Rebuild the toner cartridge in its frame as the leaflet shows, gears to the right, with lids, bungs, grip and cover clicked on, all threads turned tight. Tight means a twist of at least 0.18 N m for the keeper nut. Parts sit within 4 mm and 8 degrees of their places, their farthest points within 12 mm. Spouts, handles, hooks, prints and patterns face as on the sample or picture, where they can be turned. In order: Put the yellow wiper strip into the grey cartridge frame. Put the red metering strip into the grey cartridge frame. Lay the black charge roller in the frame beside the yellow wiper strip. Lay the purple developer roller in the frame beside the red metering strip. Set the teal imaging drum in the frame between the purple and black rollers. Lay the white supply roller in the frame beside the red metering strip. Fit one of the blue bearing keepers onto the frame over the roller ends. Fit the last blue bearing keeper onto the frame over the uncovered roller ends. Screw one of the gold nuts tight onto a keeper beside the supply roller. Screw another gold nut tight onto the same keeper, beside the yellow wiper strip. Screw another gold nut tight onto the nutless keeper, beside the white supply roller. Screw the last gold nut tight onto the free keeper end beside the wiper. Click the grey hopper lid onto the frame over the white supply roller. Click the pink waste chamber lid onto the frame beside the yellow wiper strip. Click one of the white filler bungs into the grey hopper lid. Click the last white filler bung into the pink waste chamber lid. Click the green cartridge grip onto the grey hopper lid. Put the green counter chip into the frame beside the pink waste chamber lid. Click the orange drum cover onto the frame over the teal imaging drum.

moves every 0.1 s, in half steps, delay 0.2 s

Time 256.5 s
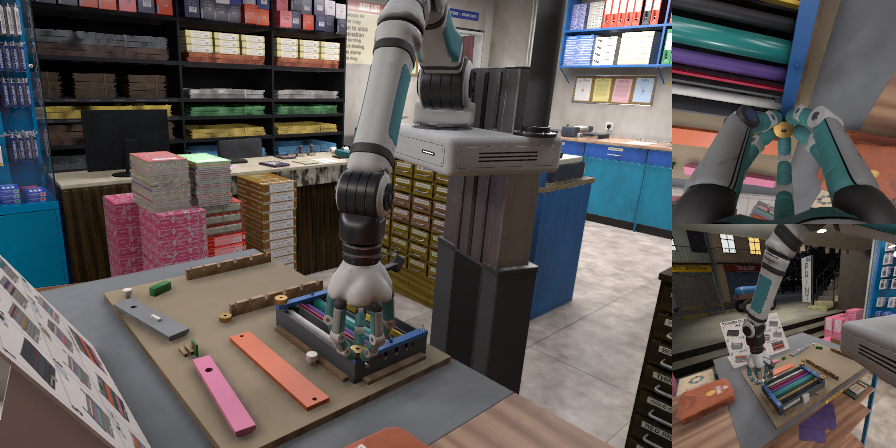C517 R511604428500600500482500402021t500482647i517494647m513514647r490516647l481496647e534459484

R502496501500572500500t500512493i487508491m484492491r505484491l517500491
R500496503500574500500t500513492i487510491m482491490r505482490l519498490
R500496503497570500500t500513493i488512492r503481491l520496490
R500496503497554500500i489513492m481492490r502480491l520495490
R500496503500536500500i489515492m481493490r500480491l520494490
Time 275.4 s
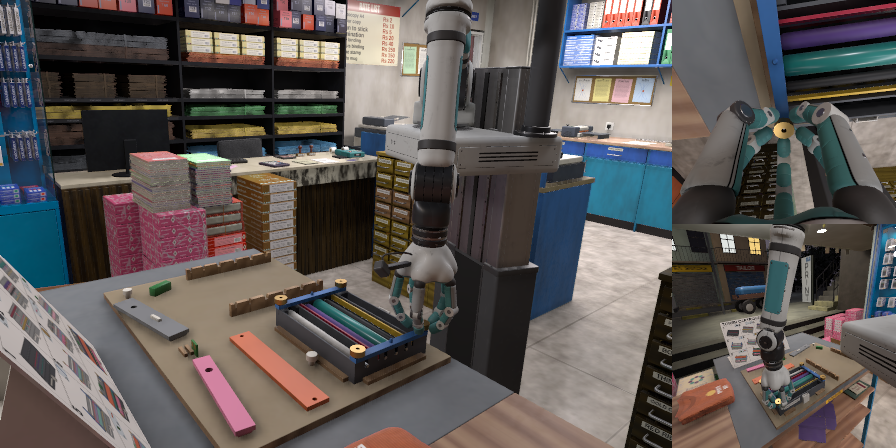C517 R541604451500600500540500592030t500477647i522493647m514519646r486518647l478492647e549446488

R500498503497522500500t500505500i495501500l504502500
R500498503497536500500t500505500i495502500m497496500r503496500l505502500
R500498503500564500500t500501500m498496500r501500500l501500500
R500498503500592500500i499501499m498496500
R500500503500604500500t500504498i495502497m498497498r503495497l505501497
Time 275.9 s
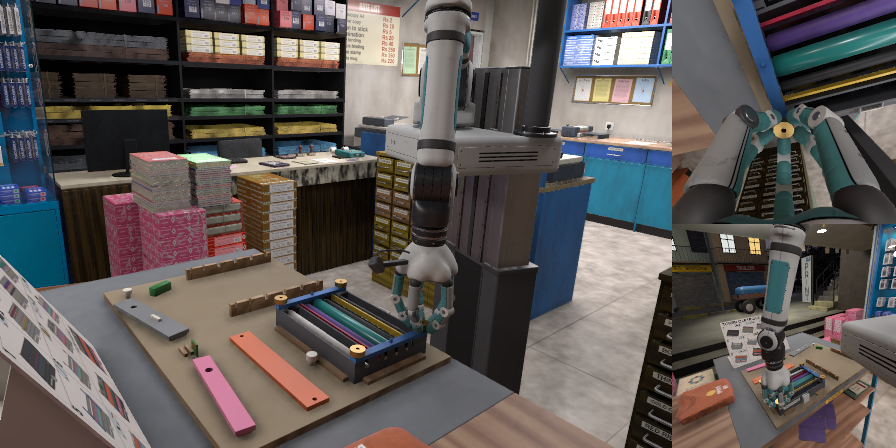C517 R541604451500600499559501581022t500481647i518494648m511516647r489516647l481494647e549446488

R502500501500604500500t500508496i490503494m495494495r506490494l511503494
R502498501500604500500t500511495i485505492m493490493r509487492l516505492
R500498503500606500500t500511495i485505492m492489493r509487492
R500498503500606500500t500510495
R500496503500606500500l514503492
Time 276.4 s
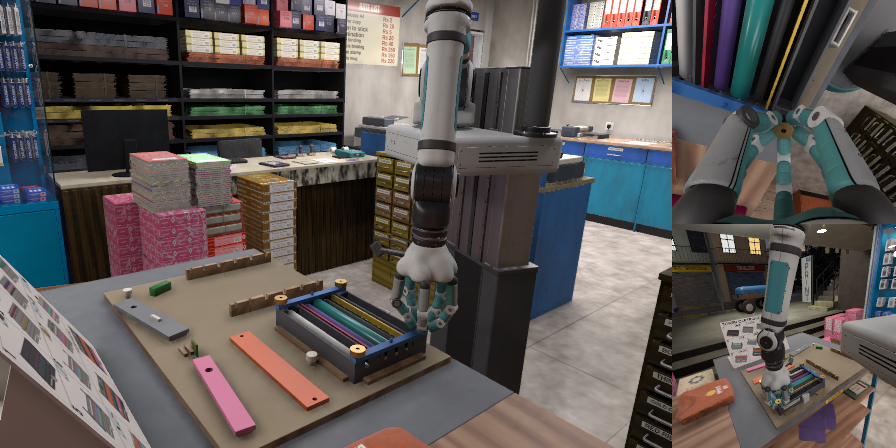C517 R541604451500600500600500499019t500483647i517494647m510514646r489515646l482495646e549446488

R500498503500606500500
R500498503500606500500
R500496503500606500500
R500496503500606500500
R500496503500606500500
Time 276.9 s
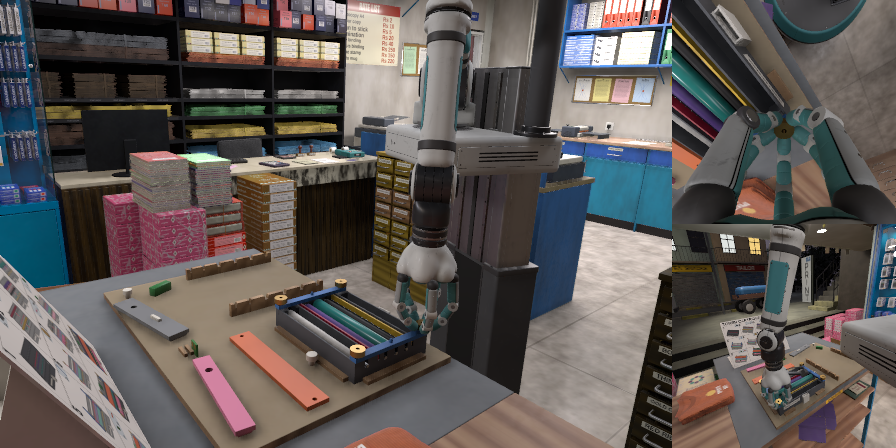C517 R541604451500600500555500416019t500483647i517495647m510514646r489515646l483495646e549446488

R500498503500606500500
R500498503499604502500m491490492l514502493
R500496503499604502500
R500496503498606499500
R500496503498606499500
